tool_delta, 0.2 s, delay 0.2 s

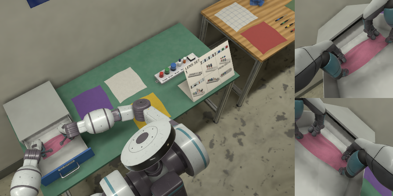R -620 1683 771, 0 100 0, -75 0 66, 33, tips 22 31 153, 30 85 155, 6 85 154. L -764 1677 653, -1 100 0, 50 0 -87, 28, tips 22 -35 153, 30 -82 154, 6 -84 155. Base. Camera 1742, -4 85 53, 100 5 0

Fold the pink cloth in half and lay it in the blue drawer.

R499502510500500500501t500500500i500500500m500500500 L501498514500500500506t499504501i500498500m500499500 B500500500
